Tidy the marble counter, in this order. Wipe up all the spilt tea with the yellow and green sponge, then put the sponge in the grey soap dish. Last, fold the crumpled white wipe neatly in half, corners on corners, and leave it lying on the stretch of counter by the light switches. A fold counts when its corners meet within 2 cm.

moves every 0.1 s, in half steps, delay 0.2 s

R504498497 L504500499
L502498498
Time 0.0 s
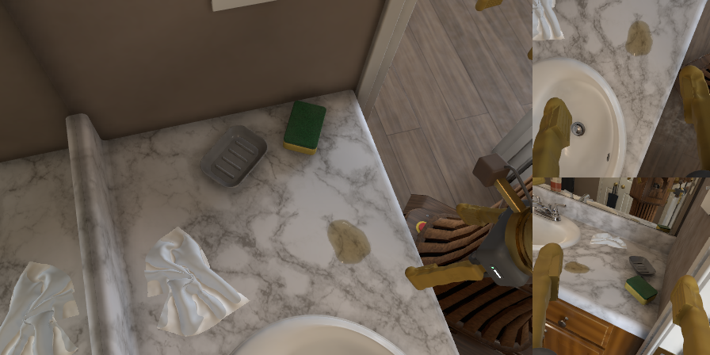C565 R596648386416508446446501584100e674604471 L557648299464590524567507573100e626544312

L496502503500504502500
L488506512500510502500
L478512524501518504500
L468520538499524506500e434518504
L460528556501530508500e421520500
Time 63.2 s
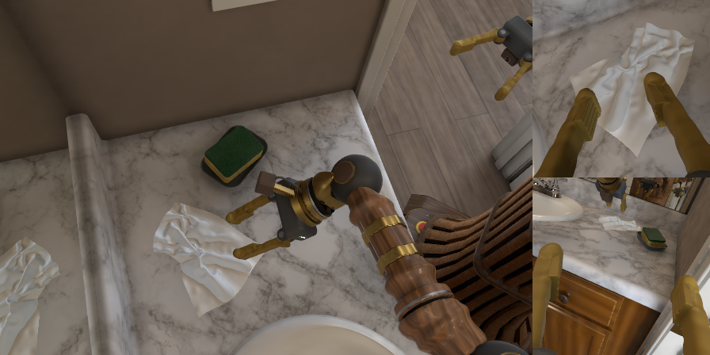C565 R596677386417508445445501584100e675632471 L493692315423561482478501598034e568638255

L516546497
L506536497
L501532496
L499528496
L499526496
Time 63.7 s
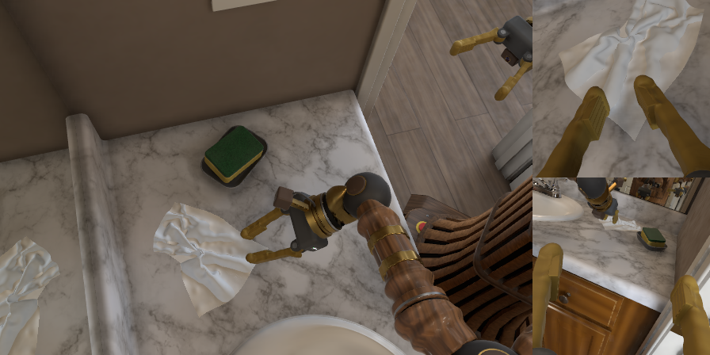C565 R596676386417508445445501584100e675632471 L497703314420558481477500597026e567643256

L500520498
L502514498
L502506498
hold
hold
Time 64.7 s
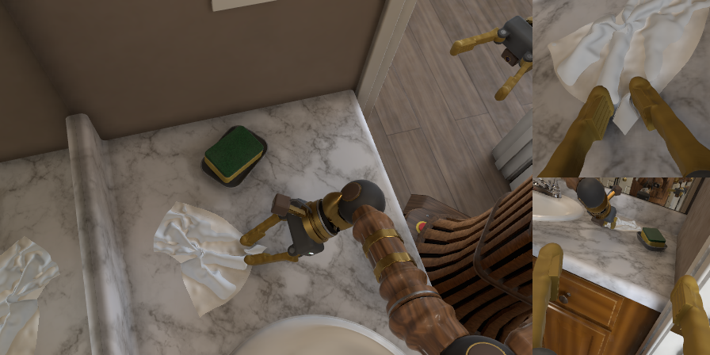C565 R596677386417508445445501584100e675632471 L497709314420557481477500597016e566645257

hold
hold
hold
hold
hold
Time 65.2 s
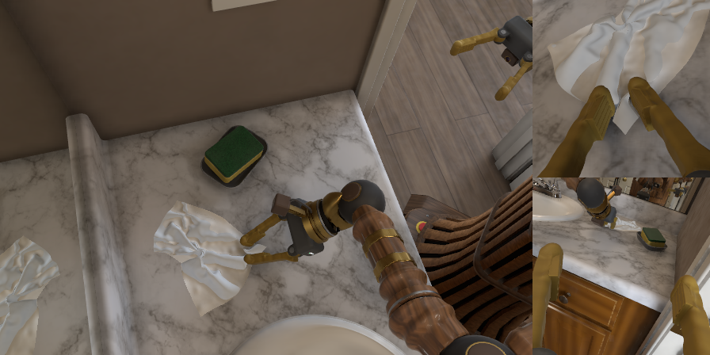C565 R596676386417508445445501584100e675632471 L497709314420557481477500597016e566645257

hold
hold
hold
hold
hold
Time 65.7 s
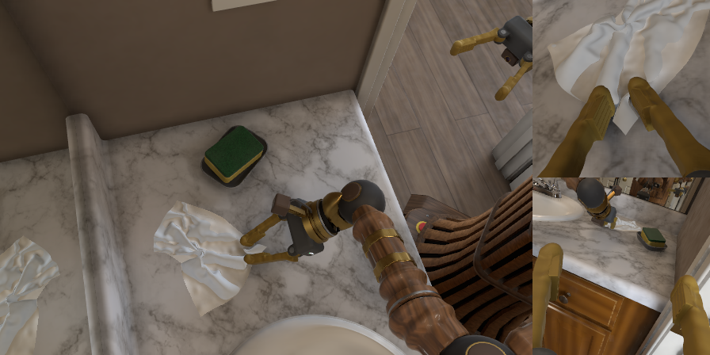C565 R596676386417508445445501584100e675632471 L497709314420557481477500597016e566645257

hold
hold
hold
hold
hold
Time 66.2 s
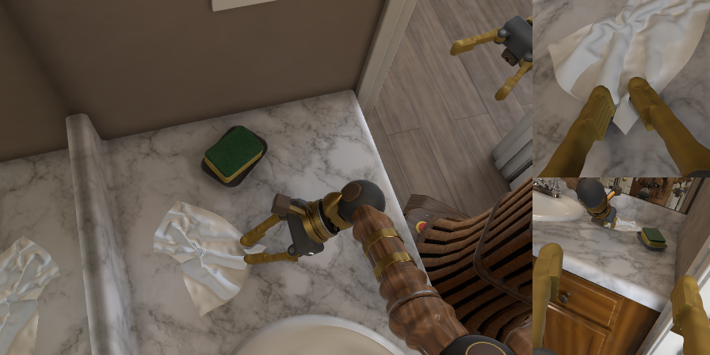C565 R596676386417508445445501584100e675632471 L497709314420557481477500597016e566645257

hold
hold
hold
hold
hold
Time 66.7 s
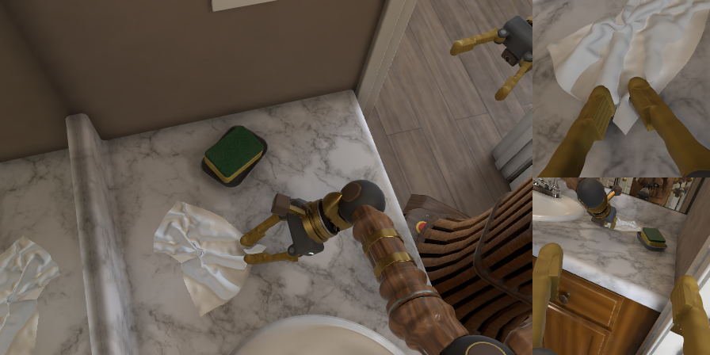C565 R596676386417508445445501584100e675632471 L497709314420557481477500597016e566645257

hold
hold
hold
hold
hold
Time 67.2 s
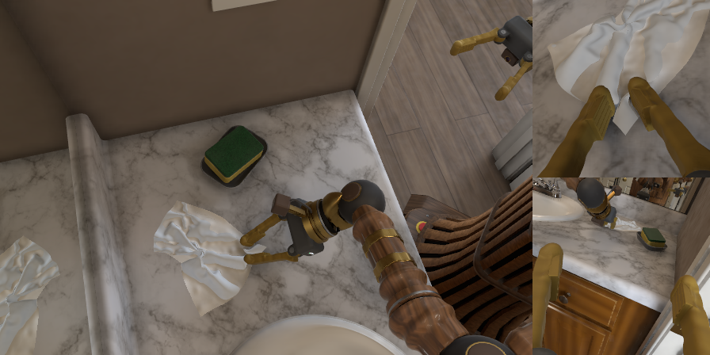C565 R596676386417508445445501584100e675632471 L497709314420557481477500597016e566645257

hold
hold
hold
hold
hold
hold
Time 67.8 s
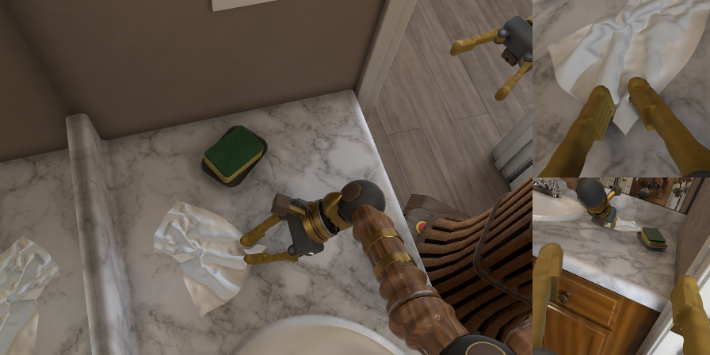C565 R596676386417508445445501584100e675632471 L497709314420557481477500597016e566645257

hold
hold
hold
hold
hold
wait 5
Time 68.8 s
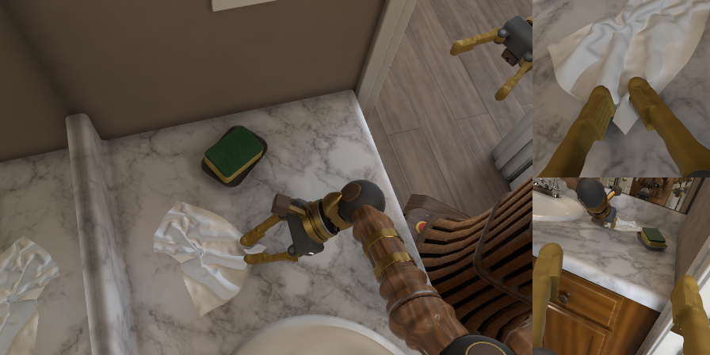C565 R596676386417508445445501584100e675632471 L497709314420557481477500597016e566645257

hold
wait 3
L503502495500500498496
L503504495
hold
hold
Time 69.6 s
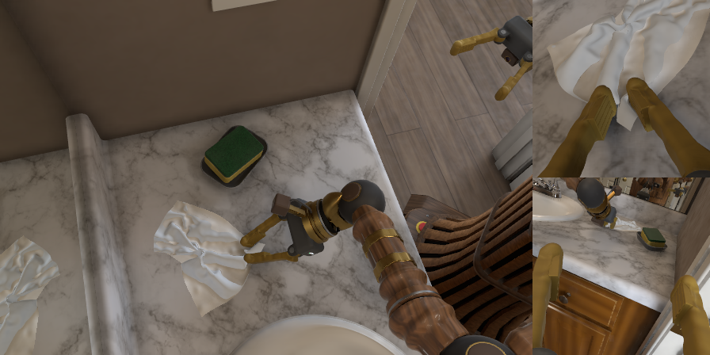C565 R596676386417508445445501584100e675632471 L497709314420557481477500597012e566645257

hold
hold
hold
hold
hold
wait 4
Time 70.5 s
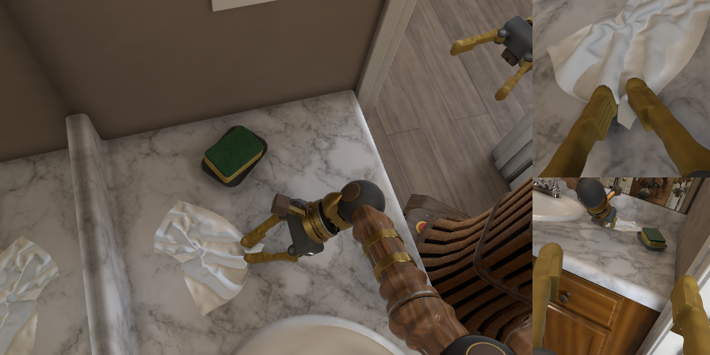C565 R596676386417508445445501584100e675632471 L497709314420557482477500597012e566645257

hold
hold
hold
hold
hold
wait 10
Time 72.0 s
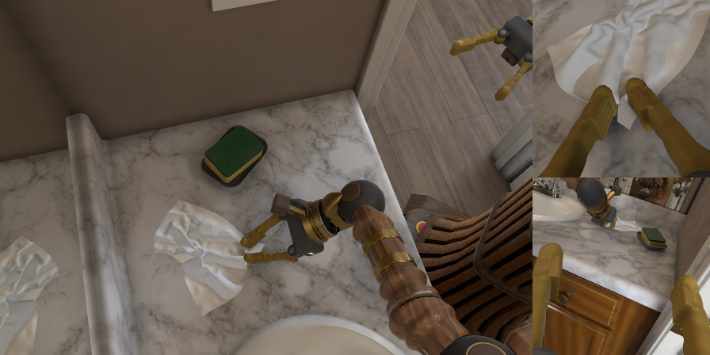C565 R596676386417508445445501584100e675632471 L497709314420557482477500597012e566645257

hold
hold
hold
hold
hold
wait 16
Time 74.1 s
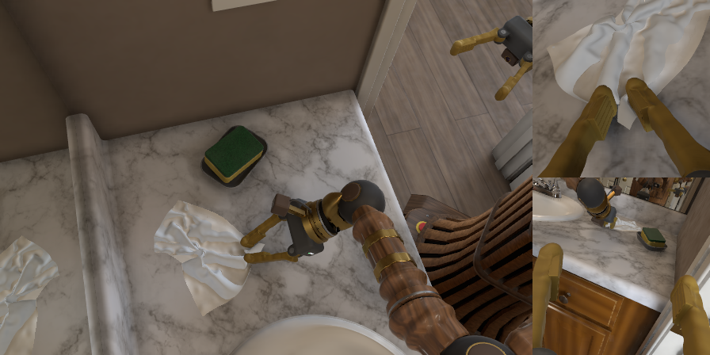C565 R596676386417508445445501584100e675632471 L497709314420557482477500597012e566645257

hold
L503504495498498500494
L503504495498498500494
hold
L503502495500500500495
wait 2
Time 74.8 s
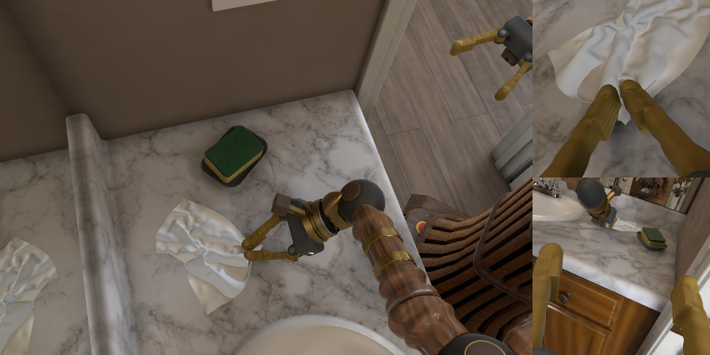C565 R596676386417508445445501584100e675632471 L497709314420557481477500597002e566645258

hold
hold
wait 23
L501496496502504500500
L499486496504510499500
L493470493508520501500
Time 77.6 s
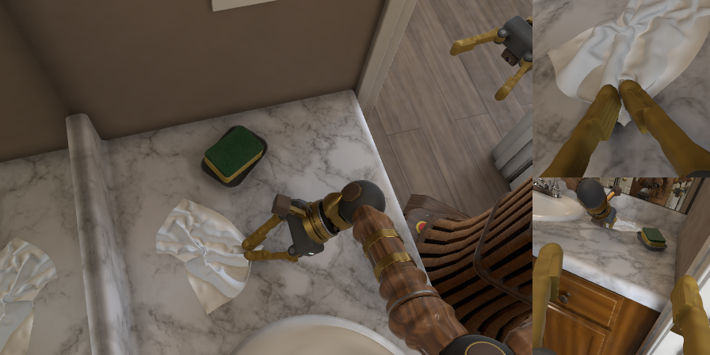C565 R596676386417508445445501584100e675632471 L497709314420557481477500597002e566645258

L489452494513528504500
L484444489517536505500
L479442486519540505500
L476446480521542502500
L473450476522544500500
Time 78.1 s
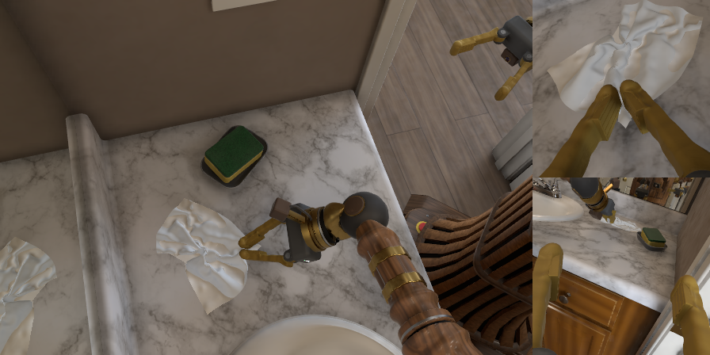C565 R596676386417508445445501584100e675632471 L495703313418557496490494599002e571644249

L470456471522544500500
L468464467522542498500
L469474467520540496500
L472482469519538494500
L476490472517534495500
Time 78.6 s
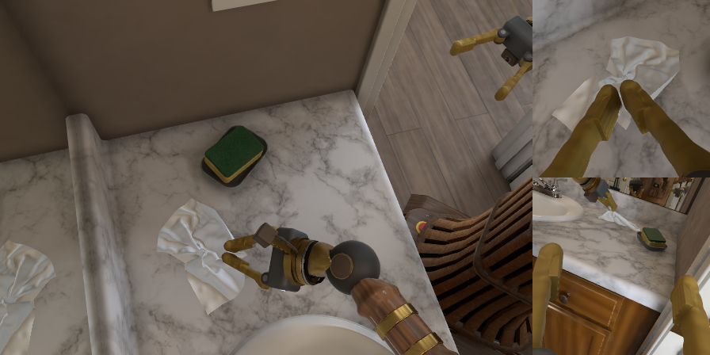C565 R596676386417508445445501584100e675632471 L488694309422556528520479596002e582646235

L481492473516530497500e477496520
L483496475514526497500
L483500475511526496500
L481510475513530494500
L481518475515536491500
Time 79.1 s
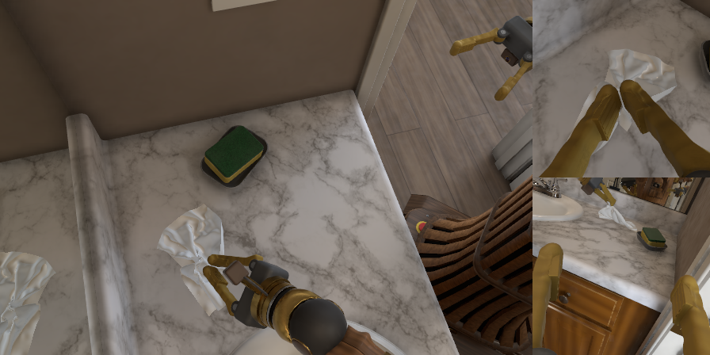C565 R596677386417508445445501584100e675632471 L483692303434554552540467585002e585647232

L483526477516540489500
Re496508501 L486530478518542488500e426542585
L492534481515536491500e427552589
L499542484513528492500e432556592
L504540487e447554575
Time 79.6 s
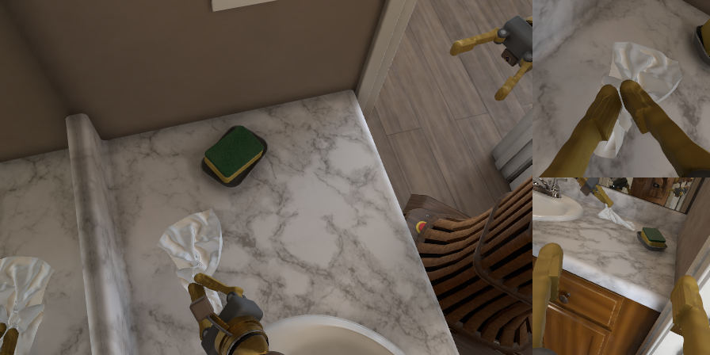C565 R596676386417508445445501584100e675632471 L477697298453553570556456570002e578651239

L506532491504508497500e457538563
L507520495e468528549
hold
hold
hold
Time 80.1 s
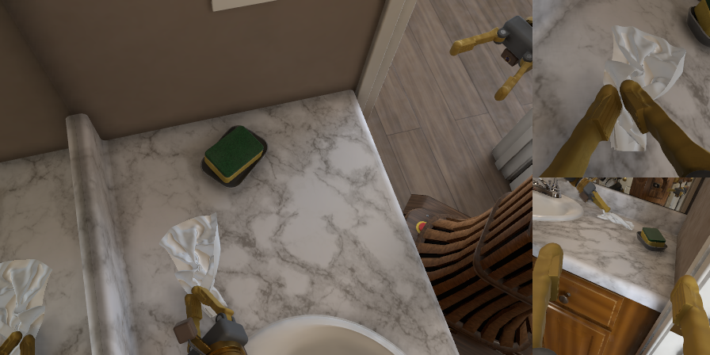C565 R596676386417508445445501584100e675632471 L476704295464550579563450560002e573658246

hold
hold
hold
L506496501
hold
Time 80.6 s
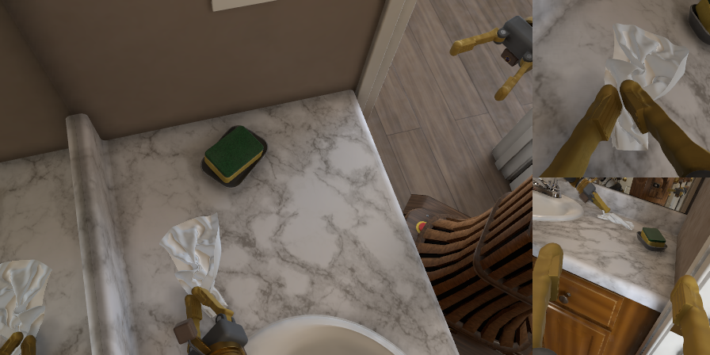C565 R596677386417508445445501584100e675632471 L476705295464550579563451560002e572658247

hold
L506498501
hold
hold
hold
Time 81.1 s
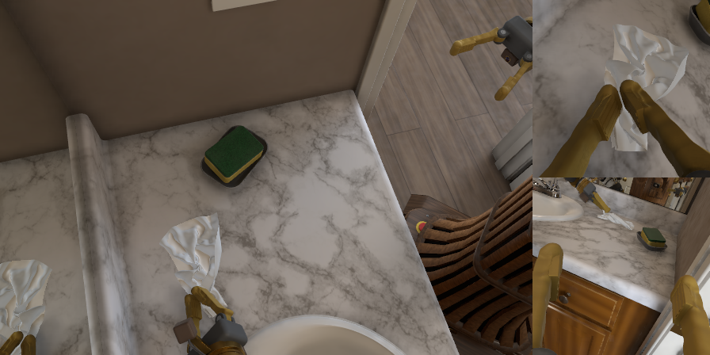C565 R596677386417508445445501584100e675632471 L476705295464550579563451560002e572658247

hold
hold
hold
hold
hold
hold
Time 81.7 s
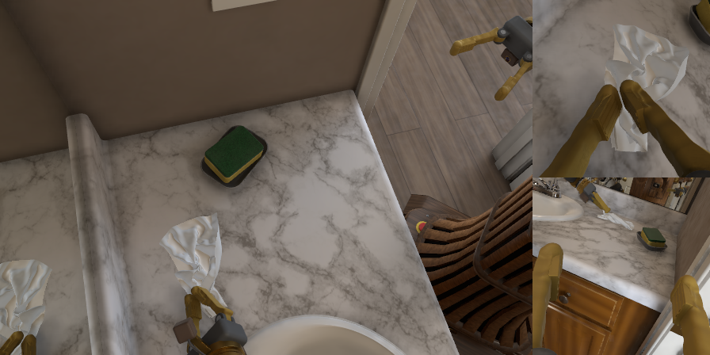C565 R596676386417508445445501584100e675632471 L476705295464550579563451560002e572658247

hold
hold
hold
hold
hold
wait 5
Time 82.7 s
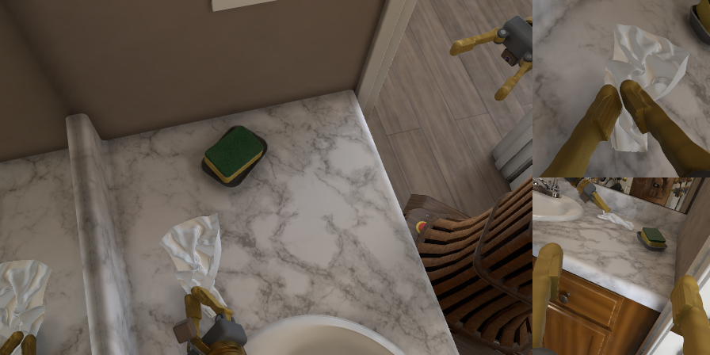C565 R596676386417508445445501584100e675632471 L476705295464550579563451560002e572658247

hold
hold
hold
hold
hold
hold
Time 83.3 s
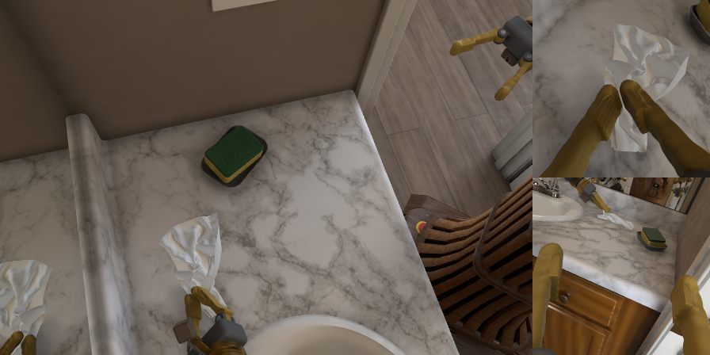C565 R596677386417508445445501584100e675632471 L476705295464550579563451560002e572658247

hold
hold
hold
hold
hold
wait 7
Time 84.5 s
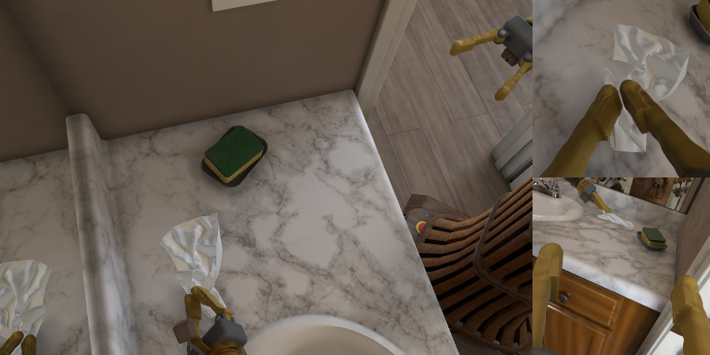C565 R596677386417508445445501584100e675632471 L476705295464550579563451560002e572658247

hold
hold
hold
hold
hold
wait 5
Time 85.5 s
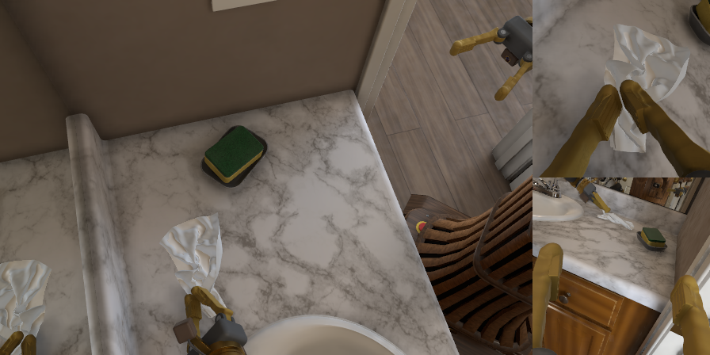C565 R596676386417508445445501584100e675632471 L476705295464550579563451560002e572658247

hold
hold
hold
hold
hold
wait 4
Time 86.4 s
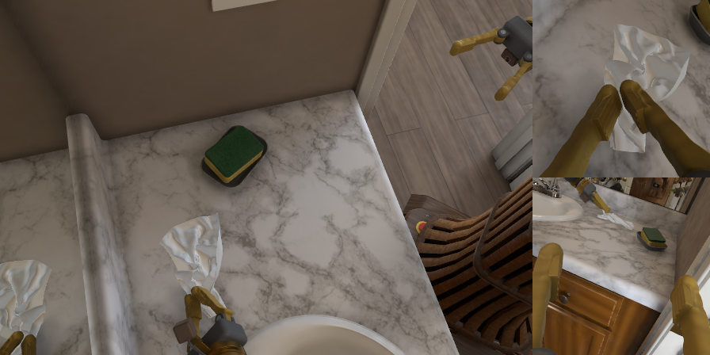C565 R596676386417508445445501584100e675632471 L476705295464550579563451560002e572658247

hold
hold
hold
hold
hold
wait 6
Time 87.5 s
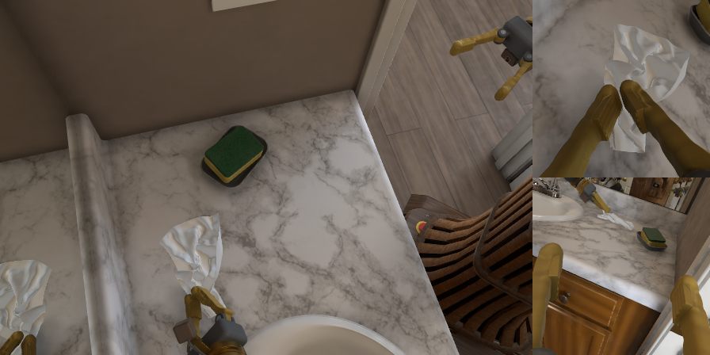C565 R596676386417508445445501584100e675632471 L476705295464550579563451560002e572658247

hold
hold
hold
hold
hold
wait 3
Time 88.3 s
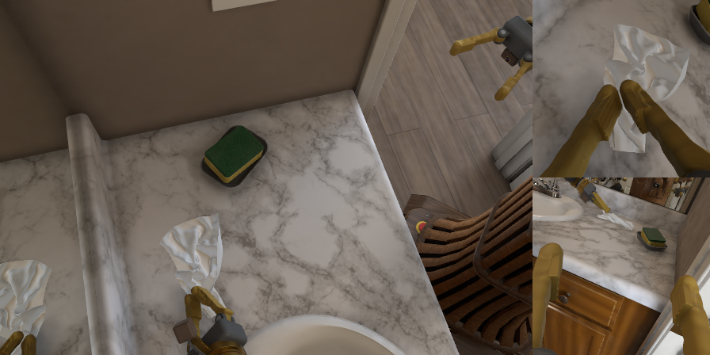C565 R596676386417508445445501584100e675632471 L476705295464550579563451560002e572658247

hold
hold
hold
hold
hold
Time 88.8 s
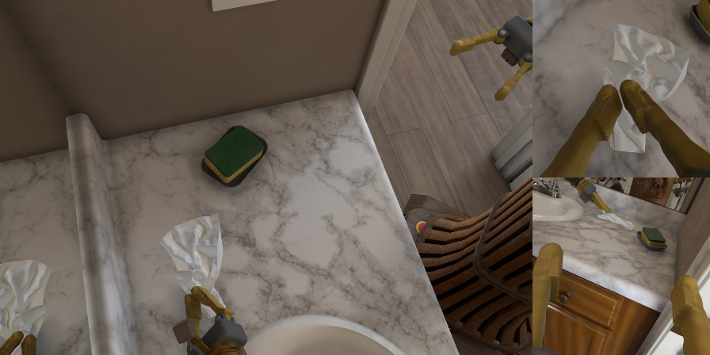C565 R596676386417508445445501584100e675632471 L476705295464550579563451560002e572658247

hold
hold
hold
hold
hold
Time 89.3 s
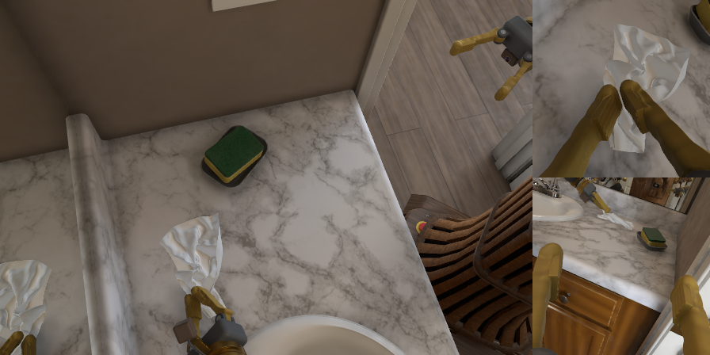C565 R596676386417508445445501584100e675632471 L476705295464550579563451560002e572658247

hold
hold
hold
hold
hold
hold
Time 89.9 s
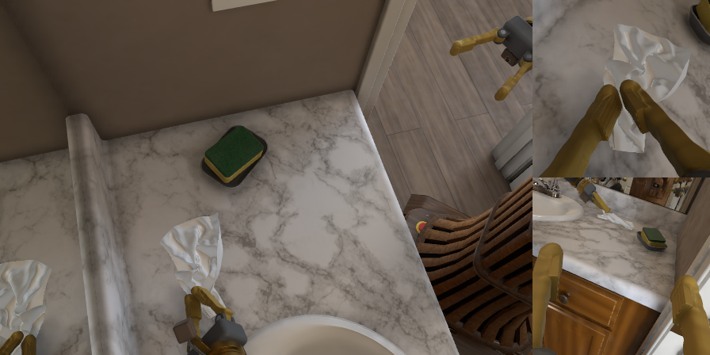C565 R596677386417508445445501584100e675632471 L476705295464550579563451560002e572658247

hold
hold
hold
hold
hold
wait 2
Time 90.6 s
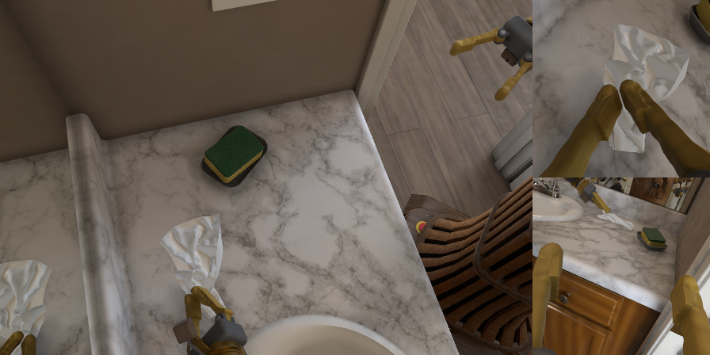C565 R596677386417508445445501584100e675632471 L476705295464550579563451560002e572658247

L509494502498498502500
L513488506495496505500
L520480509488490512500e515494481
L527472513481484518500
L534472516475478521500
L540474517475474521500
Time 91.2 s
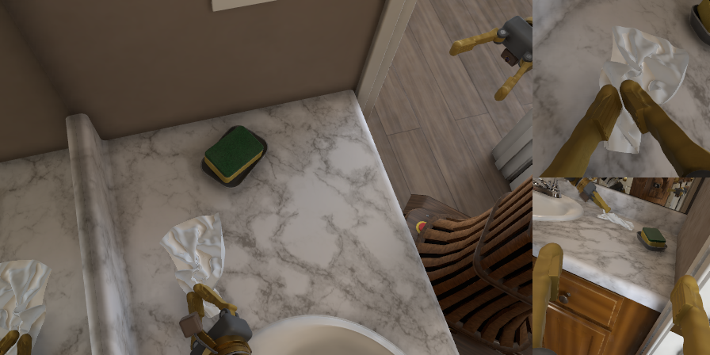C565 R596677386417508445445501584100e675632471 L477703296460552575562455564002e575657243

L541484515477474520500
L541490513479476518500
L539494511483476515500
L537498511482476512500
L537502511484476511500
